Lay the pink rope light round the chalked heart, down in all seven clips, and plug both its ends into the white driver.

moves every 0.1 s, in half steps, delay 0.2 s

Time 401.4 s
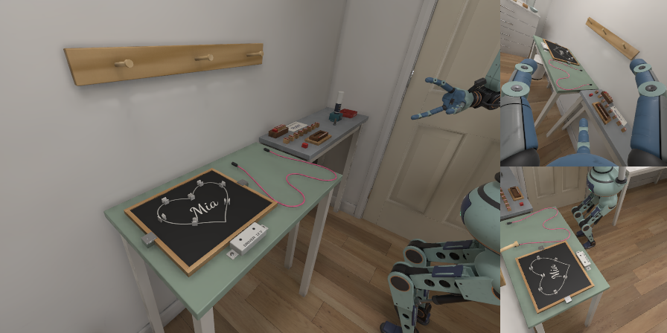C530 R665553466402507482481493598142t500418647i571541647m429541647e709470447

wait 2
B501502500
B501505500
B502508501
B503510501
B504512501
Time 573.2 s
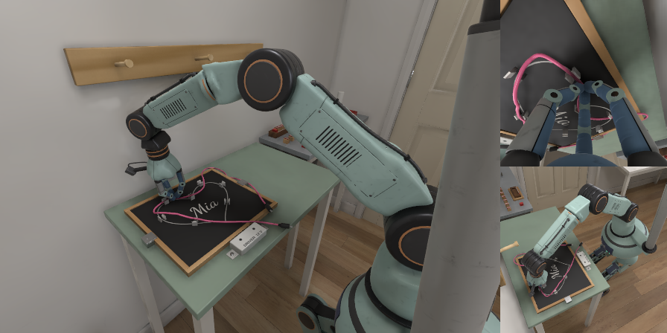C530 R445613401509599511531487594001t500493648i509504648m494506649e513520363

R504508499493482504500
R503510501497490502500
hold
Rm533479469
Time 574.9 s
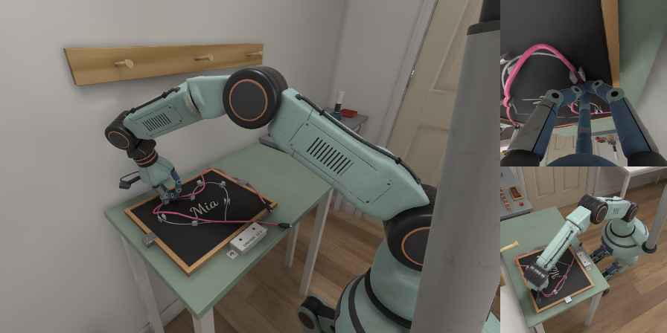C530 R444613401525594523502476597000t500497647i509504648m495506649e506528360

hold
R502504503494500506500t500522484i469483474m528480473
R504502507487502513500t500507493i483491487m513489486
R507502510481502519500t500489499i502502497m494500496
R509500511478504524500t500483500i509507499m485505499
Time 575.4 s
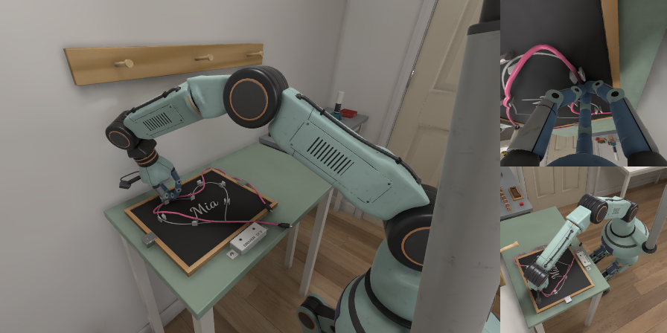C530 R444613402522595521503478598000t500497646i509505648m496507648e508526361

R510498512476504525500t500482501i509509499m483506501
R511496514477504527500t500484502m488505502
R507488510485502517500t500494501i503503501m496502501
R502478503t500501501i501500501
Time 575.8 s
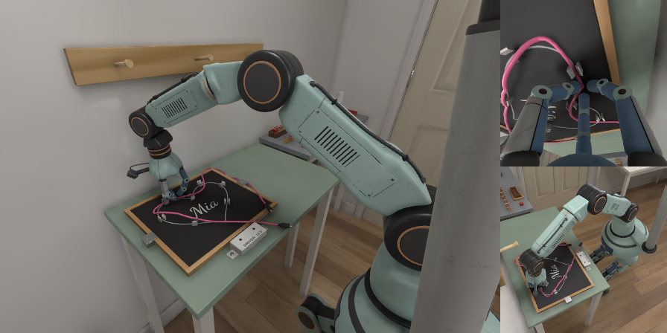C530 R446613404505600504507495600023t500480646i517510646m484509646e515519366

R497464499
R498456501t500503500i499499500
R500468500
hold
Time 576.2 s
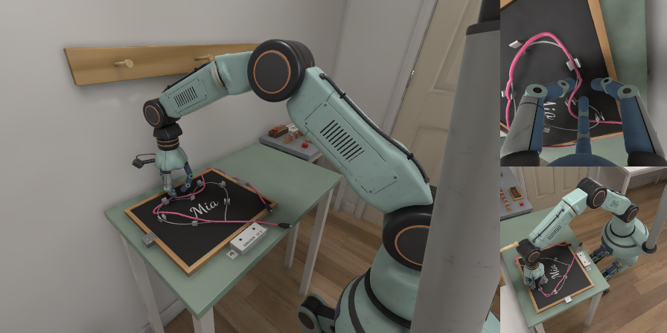C530 R446606404500600500508500600027t500478647i519511647m482510646e518516366

hold
hold
hold
R524506494500482500500
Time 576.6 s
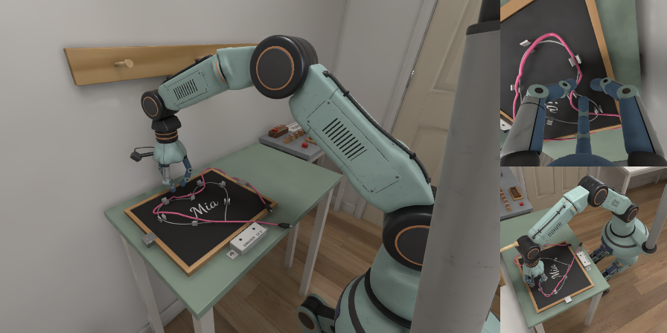C530 R446605404500600500508500600026t500479647i518510647m482510646e518516366

R546512487500464500500
R557512485500456500500
R554512484498458501500
R534508490498474501500
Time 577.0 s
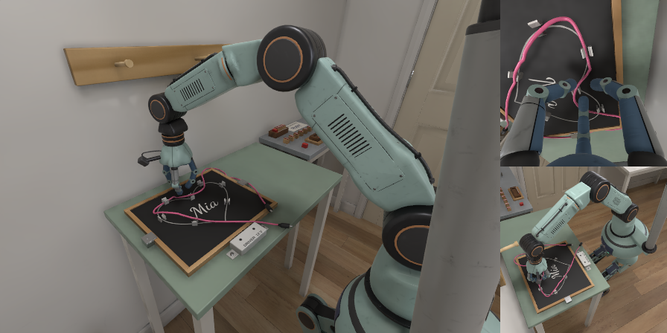C530 R454607402500600500486500599026t500479647i518510647m482510646e523510365

hold
hold
hold
R500508500500502500500
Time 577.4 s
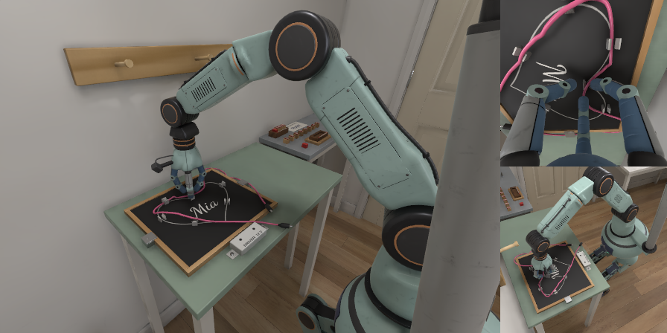C530 R458608401500600500475500597026t500479647i518510647m482510646e526507364

R498516501
R498516501500496500500
R501510502500486500500
R503508501500474500500
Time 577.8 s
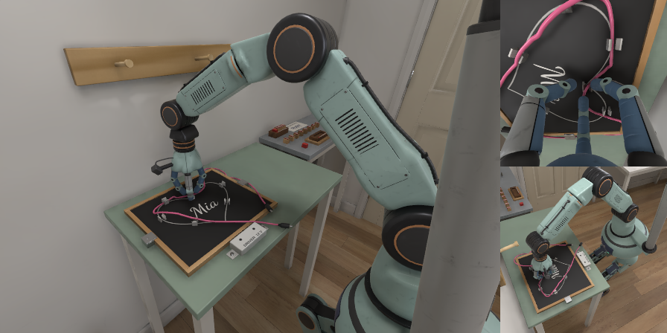C530 R458611401500600500473500596026t500479647i518510647m482511646e525508364

R503508501500466500500
R503508501500464500500
R503508501500464500500
R503508501499466498500
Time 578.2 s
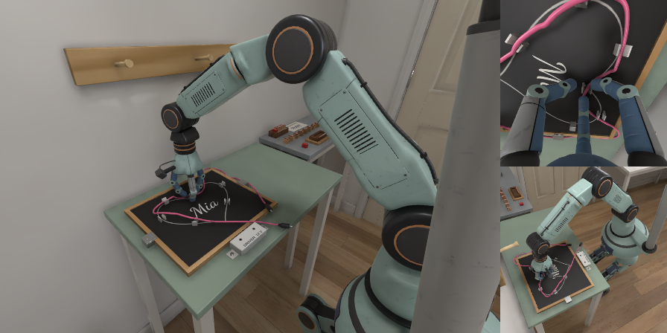C530 R459612401500600500453500588026t500479647i518511647m482510646e525508365

R503508501499472498500
R503508501500478500500
R503508501500484500500i500499500
R501506502
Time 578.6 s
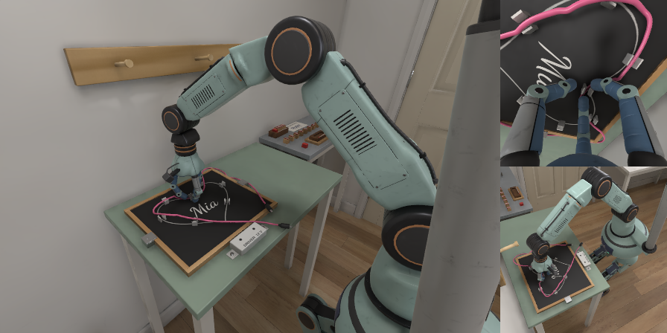C530 R459613401500600500435500576026t500479647i518511647m482510646e524509365

R500508500
R502508499
hold
R503506501499500498500i501498501
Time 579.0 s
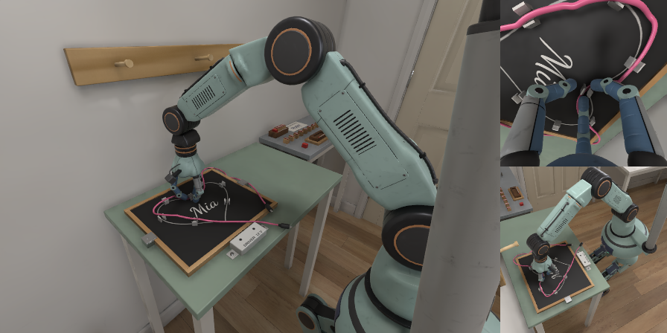C530 R459614401500600500433499574026t500479647i517511646m482510646e524509365

Ri502498501
hold
R502504499
R495486496
R483468492499498498500
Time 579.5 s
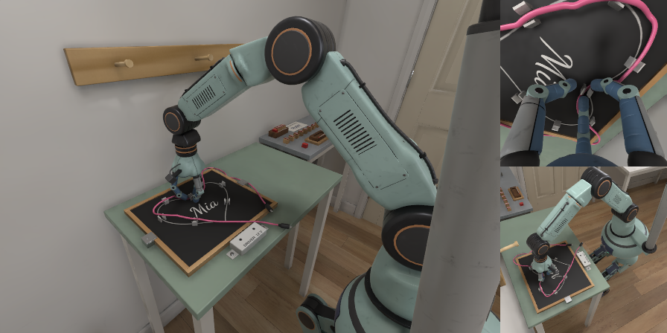C530 R459613402500600500432500574026t500479647i518511646m482510646e524509365

R459472484500496500500
R439490475500494500500i499501500
R428500470500494500500
R434500472500496500500
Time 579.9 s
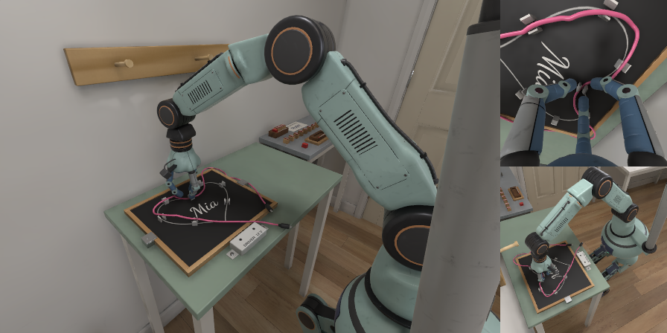C530 R453609399500600500431500572026t500479647i519510647m482510646e521511364

R460498483
R485498495
hold
R500500500
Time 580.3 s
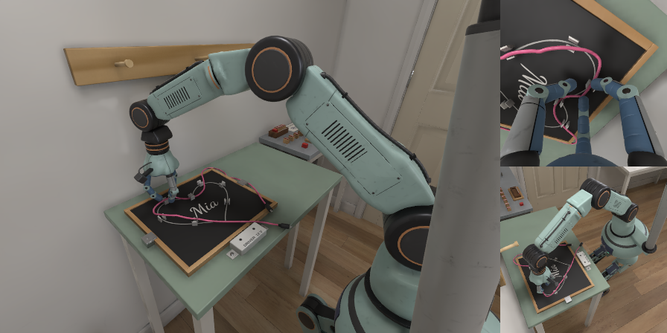C530 R442609394501600500429501570026t500479647i519511647m482510646e515516362

R502502499
R502508499500498500500
R502514499500496500500
R500514500500496500500
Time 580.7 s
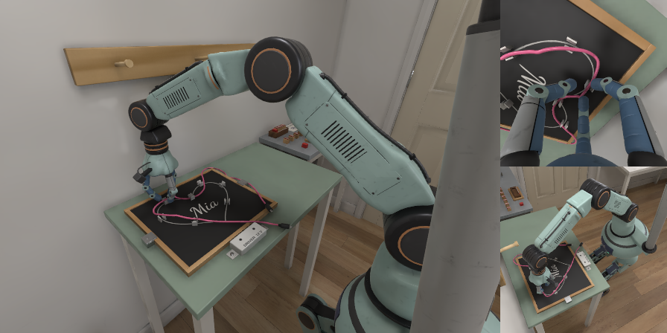C530 R442609394500600500429500570026t500479647i519511647m482510646e515516363

R498512501
R497512502
R497512502
R498512501
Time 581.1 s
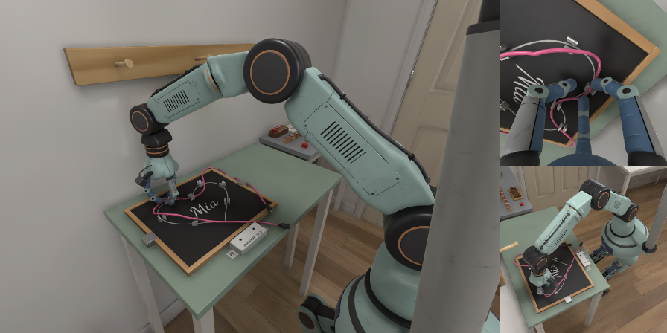C530 R442612394500600500427500569026t500479647i519511647m482511646e515517363

R499510503
R499510503m499500501
R500510500m498501501
hold
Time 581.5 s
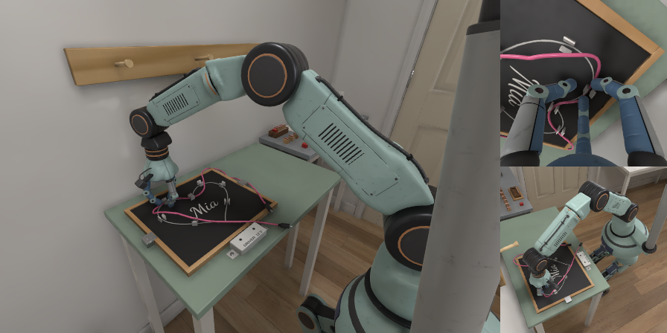C530 R441613395500600500427500569025t500479647i519510647m483510646e514518363

Ri499501500
Rm498502501
hold
R503506501m498503502
R503484501
R505464497500504500500
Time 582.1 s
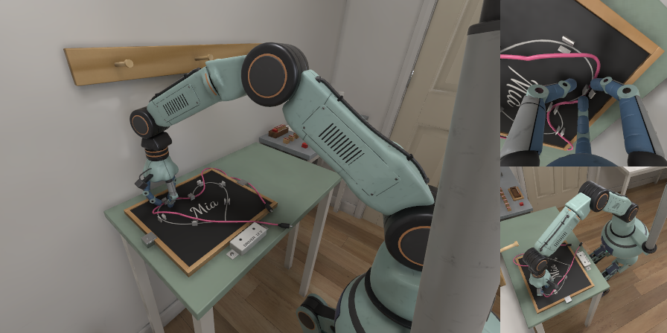C530 R441613395500600500427500569026t500479647i519510646m482509646e514518363

R523464480502524499500
R543480463501544497500m500499499
R553492453501552497500m501499499
R558496450501558497500
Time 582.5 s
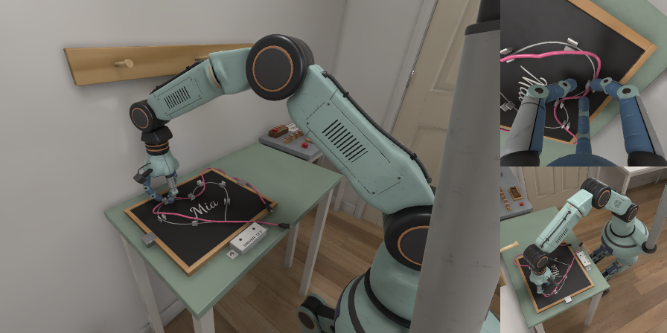C530 R445608392500600500436500577027t500479647i518511646m481512648e519512360

R558498450500558500500
R558500450500556500500
R558500450500556500500
R553498453500552500500
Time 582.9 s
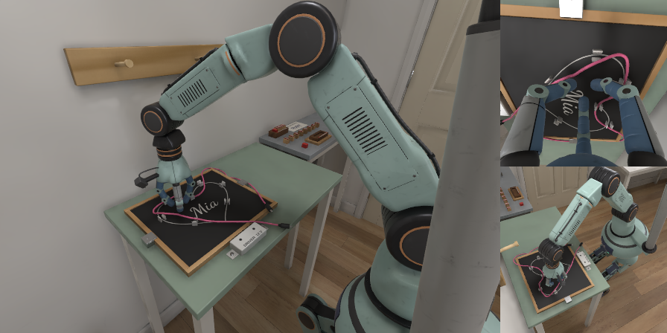C530 R457607381500600500474500597026t500479647i518511646m481511647e528501355

R534498471500532500500
hold
hold
hold
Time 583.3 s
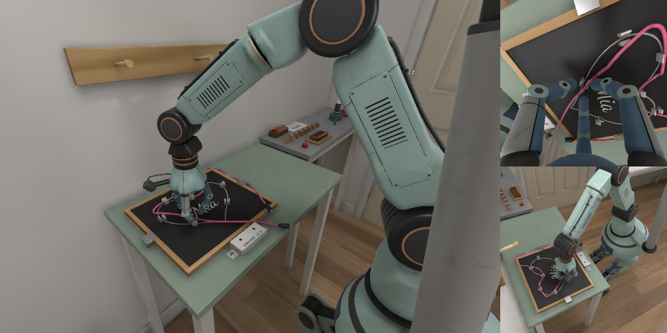C530 R467607373500600500504500600026t500479647i518511646m481511647e534497352

R499510503500504500500
R499520503
R500520500
R501514497500498500500
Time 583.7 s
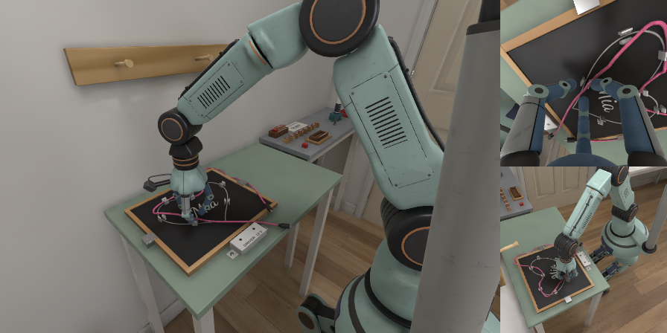C530 R466609374500600500506500600026t500479647i518511646m481511647e533498353

R502512496500494500500
R501512497500492500500
R501512497500494500500
R501510497
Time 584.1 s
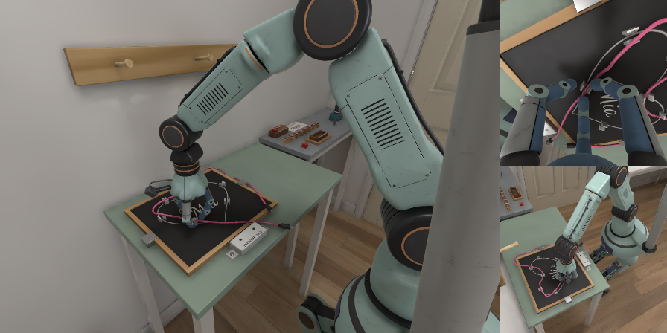C530 R467612373500600500503500600026t500479647i518511646m481511647e532498353

R501508497
R500508500
hold
hold
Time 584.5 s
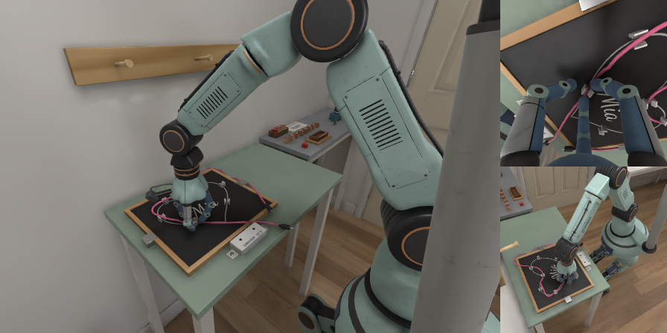C530 R466614373500600500501500600027t500479647i518511646m481511647e531499353

Rm501500500
hold
R500502500i501500501
R497482502
R491462508
R474464526499504498500
R456482546499508498500i499500500
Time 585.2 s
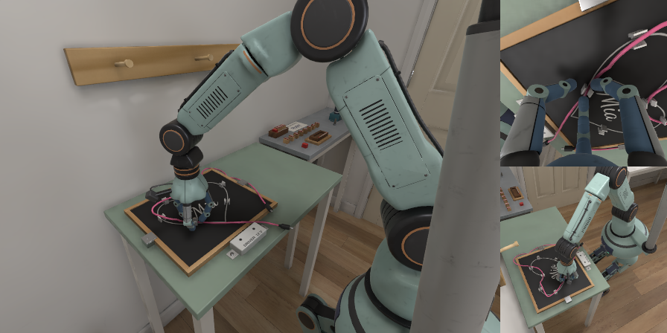C530 R466611373500600500501500600026t500479647i519511647m482511647e532498353

R444494553499508498500
R442496554502506499500
R447496554502506499500
R445496555501506502500
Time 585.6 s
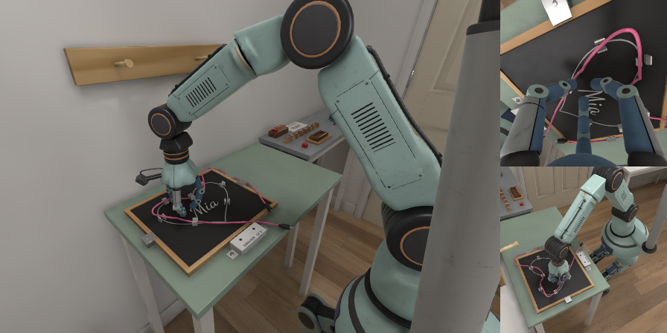C530 R456607382501600499506501600026t500479647i518511647m482511647e525505357

R445498555499506503500
R449498550501506502500
R469498532
hold
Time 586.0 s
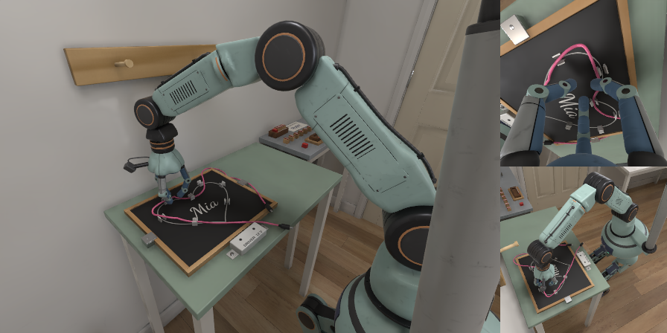C530 R445606394501600499511501599026t500479647i518510647m482511647e517515363

R500498500
R499500498501500502500
hold
R500500500
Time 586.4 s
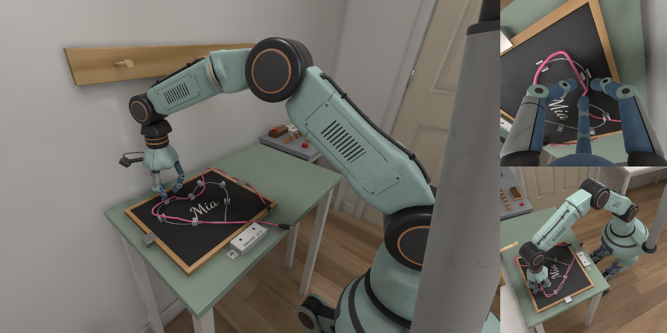C530 R442605397501600500512500599026t500479647i518510647m482511647e516516363

R500498500503494501500t500501500i498499500m501499500
R501498497515470497500t500505498i494496497m505497498
R503498493530444490500t500501500i499499500m501499500
R503496491535430487500
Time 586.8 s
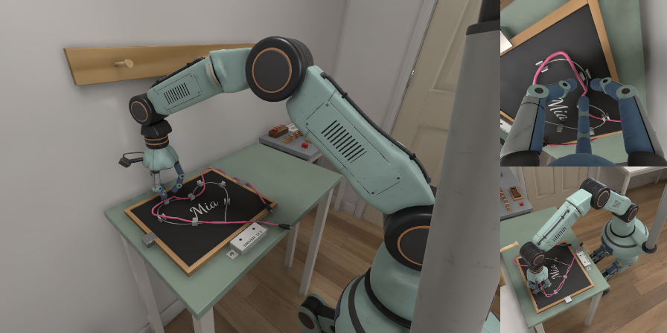C530 R442605397501600505502495600023t500480646i516509647m483510646e516515362

R502496492533426485500
R503496493532426484500i501501500
R505498492533428481500
R505496492532428479500
